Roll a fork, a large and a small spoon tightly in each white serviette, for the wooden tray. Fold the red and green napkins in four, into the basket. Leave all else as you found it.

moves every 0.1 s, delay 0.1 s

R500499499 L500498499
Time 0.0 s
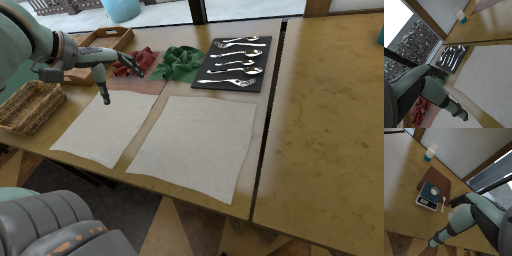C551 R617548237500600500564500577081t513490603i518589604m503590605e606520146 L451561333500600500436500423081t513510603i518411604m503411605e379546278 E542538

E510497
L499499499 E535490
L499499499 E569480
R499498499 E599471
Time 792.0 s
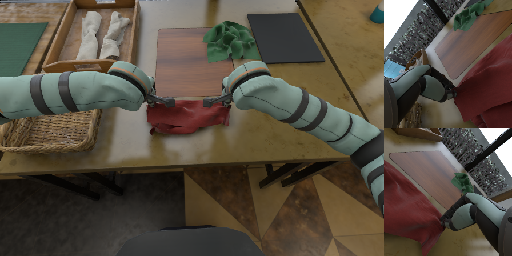C561 R531608334500600501500499600000t509531604i516534602m503541605e599584285 L478608333500600502506502400000t513470605i518458605m504460606e408558286 E497546

R500480501502497500500 L499480498502500500500
R499479500503498500500 L499480498502500500500
R499479500503498500500 L499479498502500500500
R500480501502497500500 L499479498502500501500
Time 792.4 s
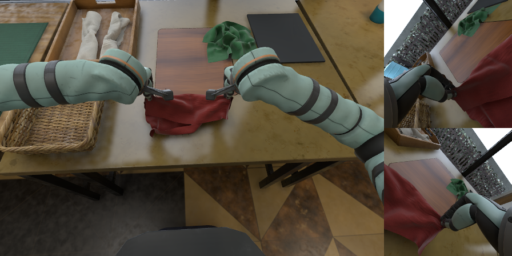C561 R531600335500600505496495600000t509531604i516534602m503541605e600580288 L478600332500600505506505400000t513470605i518458605m504460606e407554286 E497546

R500479501502498500500 L499479498502500501500
R500478501503499500500 L500478499503500500500
R500476501504499500500 L500476500503500500500
R500475500504500500500 L500475501503500500500
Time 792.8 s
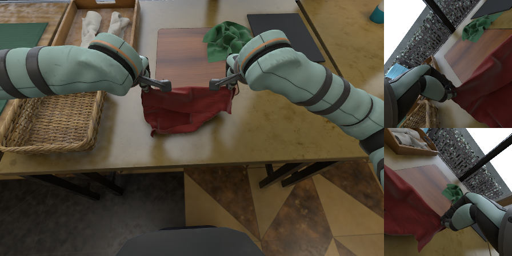C561 R531591336500600509493491599000t509531604i516534602m503541605e600576290 L477591333499600509506509401000t513470605i518458605m504460606e406549286 E497546

R500474500504500500500 L500475501504500500500
R500475501503500500500 L500475500504500501500
R500475501503500500500 L500475500504500501500
R499475501504500500500 L500475501504500500500
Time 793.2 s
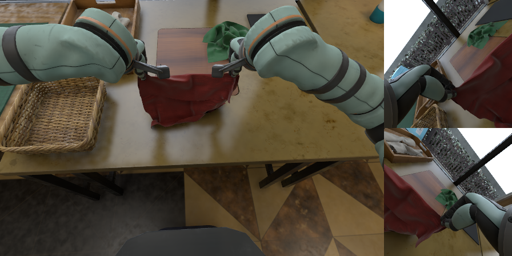C561 R531580337499599514494486599000t509531604i516534602m503541605e600569293 L477580334498599515506515401000t513470605i518458605m504460606e406543286 E497546

R500475500504500500500 L500475501504500500500
R500474500504500501500 L500475501504500500500
R500476500503500501500 L500477500503500500500
R500485500502500500500 L500485500
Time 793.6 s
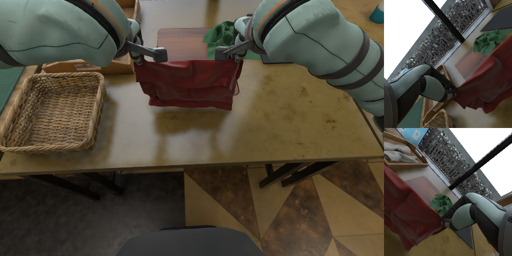C561 R531570338498598520494480598000t509531604i516534602m503541605e600563295 L477570335498598520506520402000t513470605i518458605m504460606e406537286 E497546

L500494499
L500498499
hold
hold
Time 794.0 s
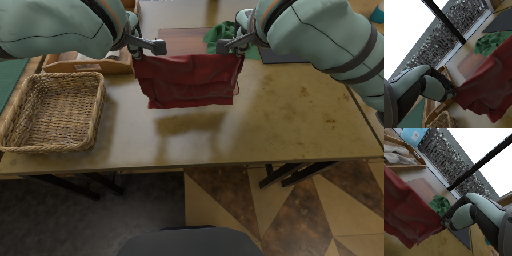C561 R531569338499598521494479598000t509531604i516534602m503541605e600563295 L477569335498598520506520402000t513470605i518458605m504460606e406537286 E497546

hold
hold
hold
hold
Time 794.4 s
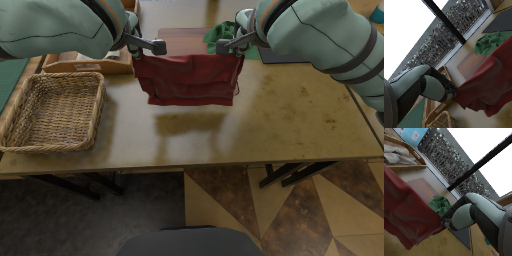C561 R531569338499598521494479598000t509531604i516534602m503541605e600563295 L477569335498598520506520402000t513470605i518458605m504460606e406537286 E497546

hold
hold
hold
hold
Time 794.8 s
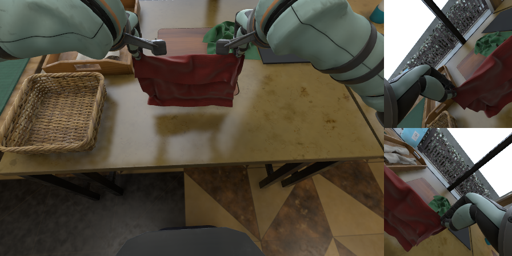C561 R531569338499598521494479598000t509531604i516534602m503541605e600563295 L477569335498598520506520402000t513470605i518458605m504460606e406537286 E497546

hold
hold
hold
hold
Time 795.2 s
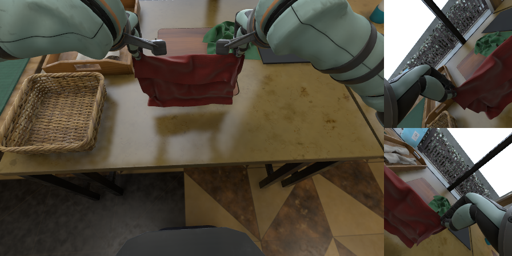C561 R531569338499598521494479598000t509531604i516534602m503541605e600563295 L477569335498598520506520402000t513470605i518458605m504460606e406537286 E497546

hold
hold
hold
R499503496499500500500 L500503496499500500500
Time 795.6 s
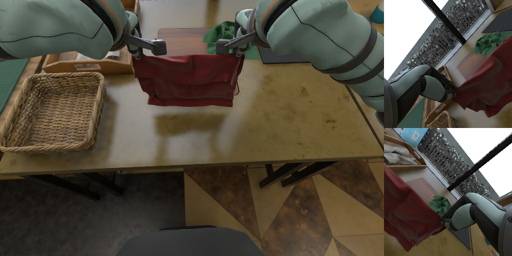C561 R531569338499598521494479598000t509531604i516534602m503541605e600563295 L477569335498598520506520402000t513470605i518458605m504460606e406537286 E497546

R500508493498500500500 L500508493498500500500
R500509492497500500500 L500509492498500500500
R500509492497500500500 L500509493497500500500
R500509492497500500500e499509498 L500510493497500499500
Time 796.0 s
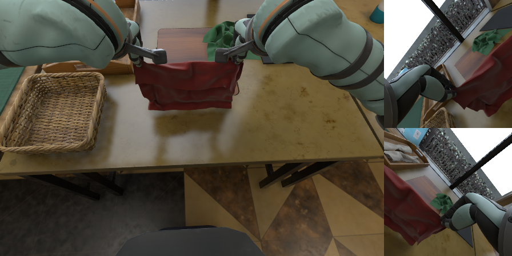C561 R531573335499599517494483598000t509531604i516534602m503541605e600564295 L477573332498599517506517402000t513470605i518458605m504460606e406538286 E497546

R500510494497500500500 L500510494497500499500
R500510501497500500500 L500510501497500500500
R499509507496500500500 L500510508497500500500
R499509511496500500500 L500510511497500500500
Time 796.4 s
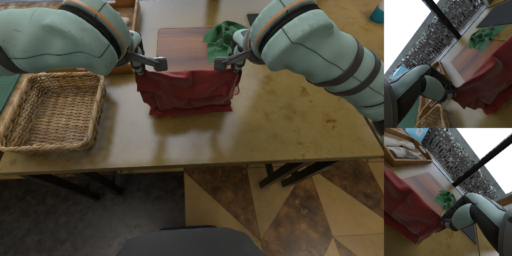C561 R531578336499599511494488599000t509531604i516534602m503541605e600567294 L477578333499599512506512401000t513470605i518458605m504460606e406541286 E497546

R499510512497500499500 L499510511497500500500
R499511512497500499500 L499511512497500500500
R499512513498500500500 L499512513497500500500
R500513514498500500500 L500513514497500500500
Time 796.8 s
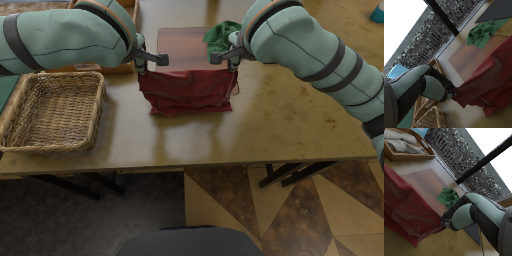C561 R530584342500600507494493600000t509531604i516534602m503541605e597571294 L477584338499600507507507400000t513470605i518458605m504460606e408545287 E497546

R500513514498500500500 L500513515498500500500
R499513514498500500500 L499513514498500499500
R499513514497500500500 L499513514498500499500
R499513514497500500500 L499513514498500500500
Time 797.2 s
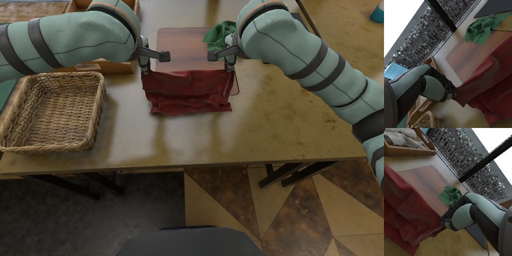C561 R530590348500600502493498600000t509531604i516534602m503541605e595574294 L477590345500600503507503400000t513470605i518458605m504460606e410549288 E497546

R499513514498500500500 L499513514497500500500
R499513514498500500500 L499513514498500500500
R500513513 L499513513498500500500
R500512513499500500500 L499513513
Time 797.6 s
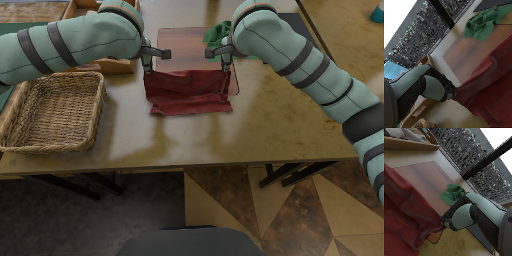C561 R530597355500600498493502600000t509531604i516534602m503541605e592575294 L476597352500600498507498400000t513470605i518458605m504460606e413553289 E497546

R499512513498500500500 L499512513499500500500
R499512513498500500500 L499512513498500500500
R499513513498500500500 L500512513498500499500
R499513513 L500513513498500499500
